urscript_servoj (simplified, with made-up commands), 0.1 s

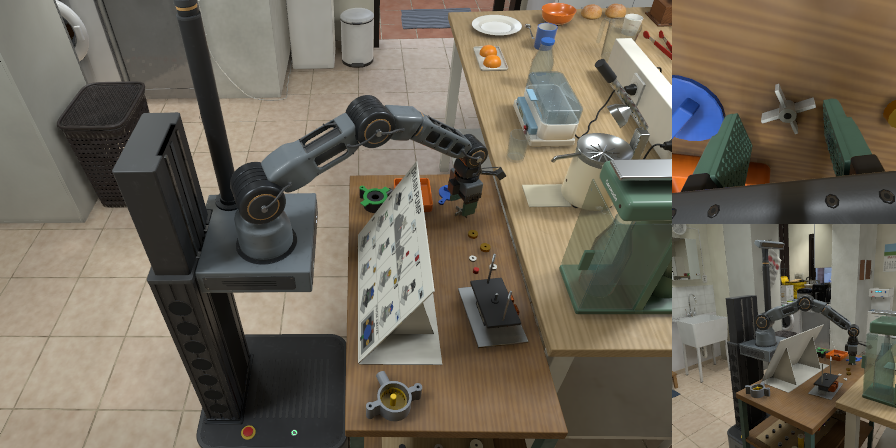R joints -22 60 66 0 53 1, 604 216 917, 1 1 -100, 35 -94 0, 62. Torso joints 585. Base. Camera 301 -969 1964, -4 72 -69, 100 2 -4
servoj([-0.3774, 1.0513, 1.1470, 0.0029, 0.9323, 0.0218])
rq_move(87)
set_torso([0.585])
set_base([0.000, 0.000, 0.0000])

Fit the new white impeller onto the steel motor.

servoj([-0.3732, 1.0714, 1.1451, 0.0046, 0.9147, -0.1345])
